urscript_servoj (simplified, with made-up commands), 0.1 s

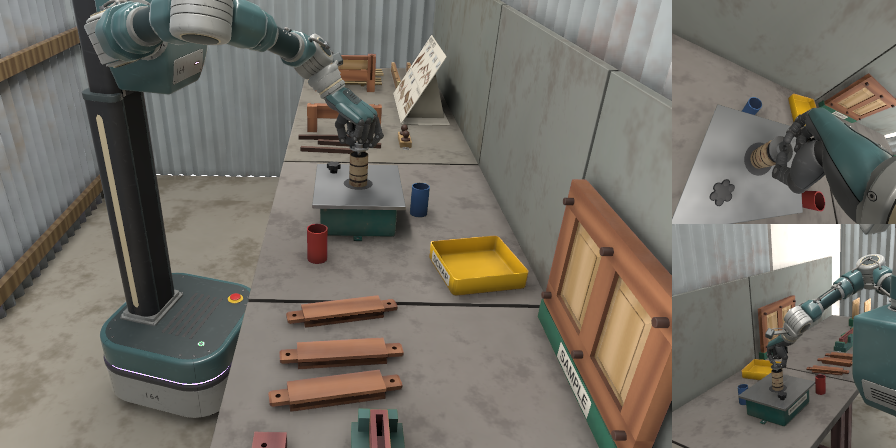R joints 109 31 -119 114 57 -66 99, 544 -37 173, 1 1 -100, 100 -9 1, 6, tips 18 32 106, 18 61 108, 6 44 65, -10 40 58, -21 39 53. Torso joints 579. Base. Camera 827 -1179 634, -24 84 -48, 96 29 1
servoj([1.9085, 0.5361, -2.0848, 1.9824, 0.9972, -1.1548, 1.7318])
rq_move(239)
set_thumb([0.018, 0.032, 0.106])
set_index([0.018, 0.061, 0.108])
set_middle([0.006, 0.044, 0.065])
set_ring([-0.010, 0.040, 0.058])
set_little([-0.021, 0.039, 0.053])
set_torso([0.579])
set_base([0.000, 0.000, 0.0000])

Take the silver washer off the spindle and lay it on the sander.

servoj([1.9817, 0.5495, -2.0870, 1.9962, 1.0691, -1.1511, 1.6962])
rq_move(255)
set_thumb([0.018, 0.037, 0.103])
set_index([0.020, 0.053, 0.104])
set_middle([0.006, 0.044, 0.064])
set_ring([-0.010, 0.041, 0.057])
set_little([-0.021, 0.040, 0.052])
set_torso([0.577])
set_base([0.000, 0.000, 0.0001])
